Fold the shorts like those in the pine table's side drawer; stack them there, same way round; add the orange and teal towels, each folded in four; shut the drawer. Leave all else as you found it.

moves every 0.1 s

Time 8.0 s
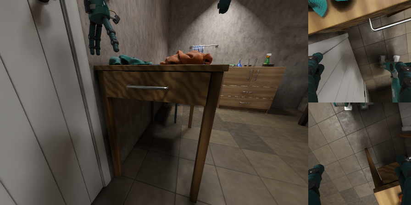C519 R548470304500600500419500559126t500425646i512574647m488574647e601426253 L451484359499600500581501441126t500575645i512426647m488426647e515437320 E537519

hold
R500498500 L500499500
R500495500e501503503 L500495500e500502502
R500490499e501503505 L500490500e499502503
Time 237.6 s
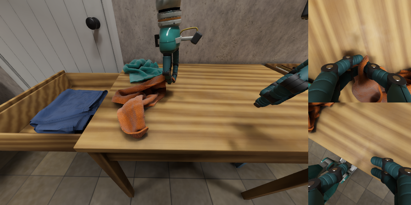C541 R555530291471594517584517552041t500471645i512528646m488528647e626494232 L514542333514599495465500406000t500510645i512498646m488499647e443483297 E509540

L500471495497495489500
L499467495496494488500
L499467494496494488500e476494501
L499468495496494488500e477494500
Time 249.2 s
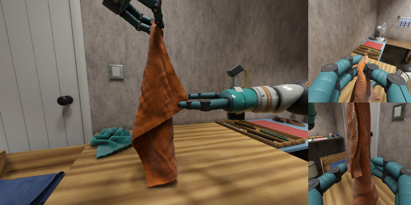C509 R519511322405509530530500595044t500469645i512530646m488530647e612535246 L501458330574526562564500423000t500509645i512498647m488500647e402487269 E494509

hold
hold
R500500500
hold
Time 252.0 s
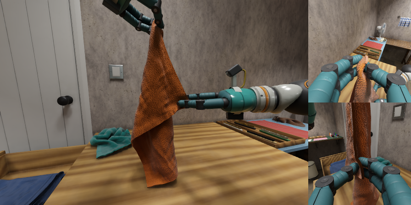C509 R519511322405509530530500595000t500491646i512505647m488507648e612535246 L501458330574526562564500423000t500509645i512498647m488500647e402487269 E494509

Rm500474486
hold
hold
hold
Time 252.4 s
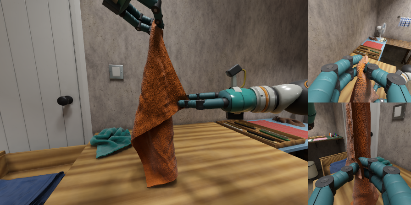C509 R519511322405509530530500595000t500491646i512504647m488507648e612535246 L501458330574526562564500423000t500509645i512498647m488500647e402487269 E494509

hold
hold
hold
hold
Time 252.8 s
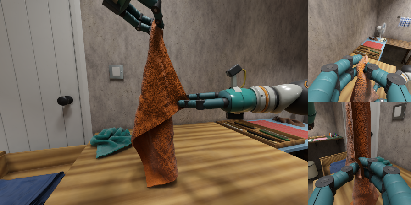C509 R519511322405509530530500595000t500491646i512504647m488507648e612535246 L501458330574526562564500423000t500509645i512498647m488500647e402487269 E494509

hold
hold
hold
hold
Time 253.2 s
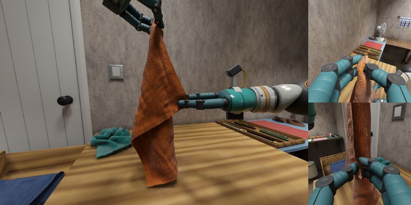C509 R519511322405509530530500595000t500491646i512504647m488507648e612535246 L501458330574526562564500423000t500509645i512498647m488500647e402487269 E494509

hold
hold
hold
hold
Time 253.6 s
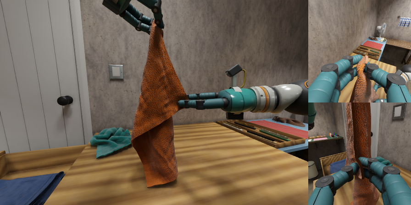C509 R519511322405509530530500595000t500491646i512504647m488507648e612535246 L501458330574526562564500423000t500509645i512498647m488500647e402487269 E494509

R501496500501499499500 L496499499500501501500
R502493499501498497500 L491499497500503502500
R503490499501498495500 L488498496500504502500
R503489499500498495500 L487499496500504502500
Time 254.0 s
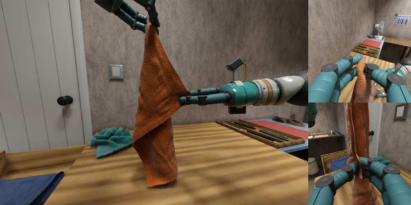C509 R520508322405513528528497596000t500491646i512504647m488507648e613532248 L497458329576528559561502420000t500509645i512498647m488500647e400486268 E494509

R503487499500497494500 L486498495501504503500
R503486499501497494500 L485499495501505503500
R502484499501497493500 L484499494500505503500e488495491
R501483499501496493500 L484500494500505504500
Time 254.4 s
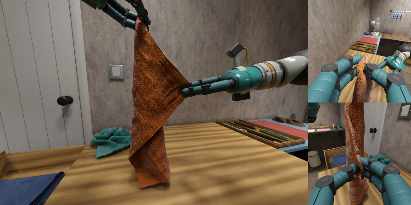C509 R521502321405522524523494597000t500491646i512504647m488507648e616525253 L490457326579531553555505417000t500509645i512498647m488500647e395485265 E494509

R502482499501496493500 L484498494501506504500
R502483499501496492500 L483501495500506504500
R501480499501496492500t500529482 L483500494500506504500
R500478499501496492500 L483500493500507504500
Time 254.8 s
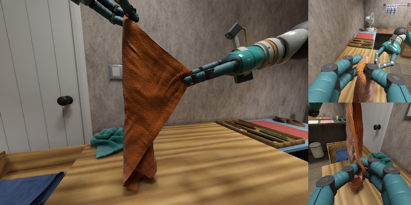C509 R522494321407532518516490598000t500493646i512504646m488506648e618515260 L483457323581535547547508412000t500509645i512498646m488500647e391484261 E494509

R500478498501496492500 L484500493500507504500
R500478499501496491500 L484500493501506504500
R499479499501496491500 L485501493501506504500
R498478499501496492500 L485501493500507504500
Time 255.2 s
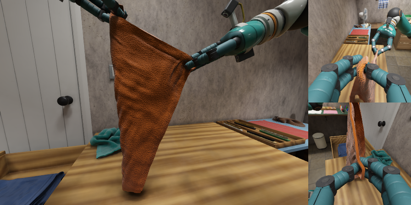C509 R521485320411544514509487599000t500493646i512504646m488506648e617504268 L477458320583540539537512408000t500509645i512498647m488499647e388484259 E494509

R498478499501496492500 L485501493500507504500
R498478498501496492500 L486501494501506504500
R498478498501496492500 L487502494501506505500
R497478499501497492500 L487502494500506505500
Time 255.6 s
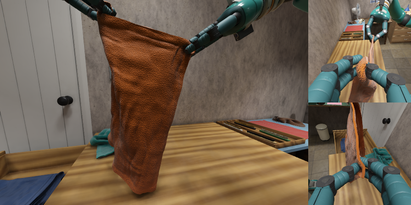C509 R521475319416554509501484599000t500493646i512504646m488506648e614493275 L471459317584545531528515405000t500509645i512498647m488499647e387484258 E494509

R497479499501497492500 L488502494500506504500
R497480499501497493500 L489502494500506503500
R496481499501497493500 L490502494500505503500
R496481499501497494500 L491502494500505504500
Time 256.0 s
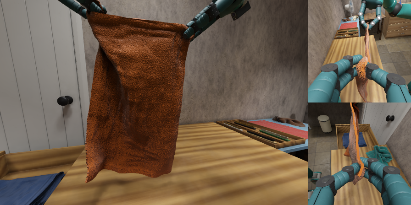C509 R519467318423563507495483598000t500493645i512504646m488506648e609482280 L467460314584548525519516403000t500509645i512498647m488499647e386483257 E494509

R497483499500497494500 L491502495500505504500
R498485499500497495500 L492502496500504503500
R498486500501498495500 L492502496501504503500
R498488500501498496500 L493502497501503503500
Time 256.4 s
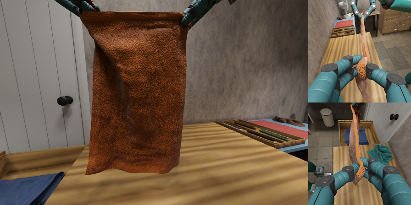C509 R517461318428569504489482598000t500493645i512505647m488506648e604475284 L464460312584551520512517402000t500509645i512498647m488499647e386483256 E494509

R500492500
Rt500527483
L497500500
hold
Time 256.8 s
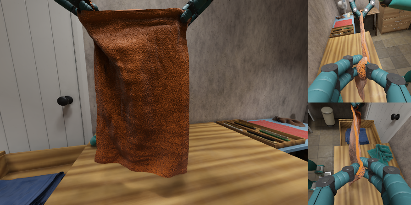C509 R516460317428570504488482598000t500493645i512505647m488506648e602472285 L464461312583552519512518402000t500509645i512498647m488499647e385482256 E494509

hold
E501500
E510500
E522500
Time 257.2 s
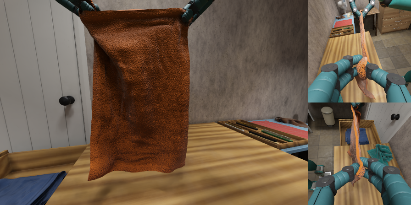C509 R518460317428569505490482598000t500493645i512505647m488506648e603472283 L466461312584552518510518402000t500509645i512498647m488499647e386482259 E495509

E526500
hold
hold
hold
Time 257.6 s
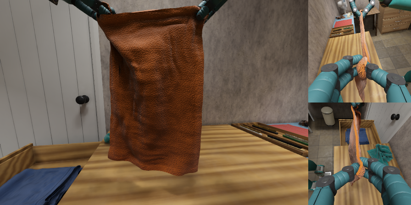C509 R525460315429570511498482598000t500493645i512505647m488506648e607472274 L472461315585552511502518402000t500509645i512498647m488499647e389482267 E500509

hold
hold
hold
hold
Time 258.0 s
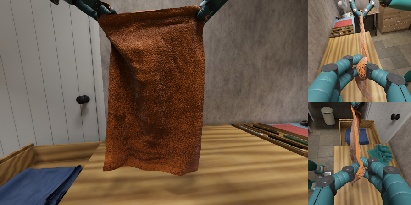C509 R525460315429569511498482598000t500493645i512505647m488506648e607472274 L473461315585552511502518402000t500509645i512498647m488499647e389482268 E500509

hold
hold
hold
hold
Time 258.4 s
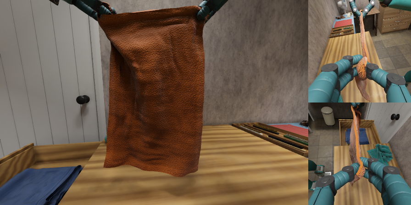C509 R525460315429569511498482598000t500493645i512505647m488506648e607472274 L473461315585552511502518402000t500509645i512498647m488499647e389482268 E500509

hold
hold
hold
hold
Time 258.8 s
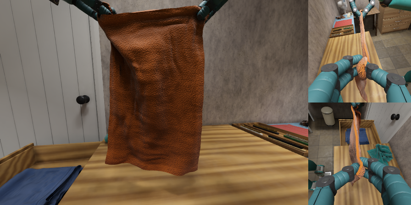C509 R525460315429569511498482598000t500493645i512505647m488506648e607472274 L473461315585552511502518402000t500509645i512498647m488499647e389482268 E500509

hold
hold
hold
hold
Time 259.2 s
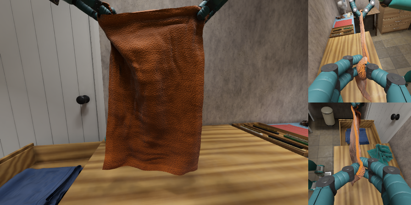C509 R525460315429569511498482598000t500493645i512505647m488506648e607472274 L473461315585552511502518402000t500509645i512498647m488499647e389482268 E500509

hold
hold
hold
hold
